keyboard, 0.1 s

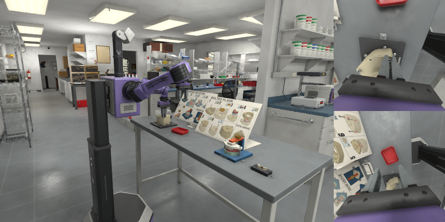R 113 209 1358, 0 100 0, -84 0 -55, 50. L -22 378 1523, 0 100 0, -87 0 -49, 9. Base. Camera 471, 0 22 98, 100 -1 0

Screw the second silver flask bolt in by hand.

L> z17
